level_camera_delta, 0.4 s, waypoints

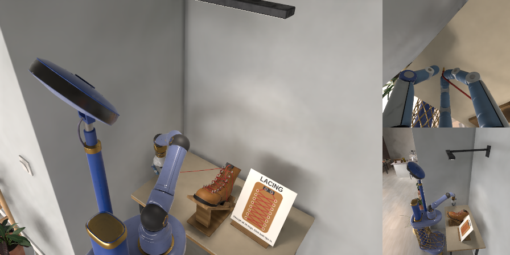R -149 1307 1373, 0 100 -1, 93 0 -38, 8, tips 0 -25 147, 6 0 141, -5 0 141. Base. Camera 2174, 1 57 82, 100 -2 0

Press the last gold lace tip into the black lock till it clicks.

R497509509500502500497t500500500i492499496m508499496 B500500500
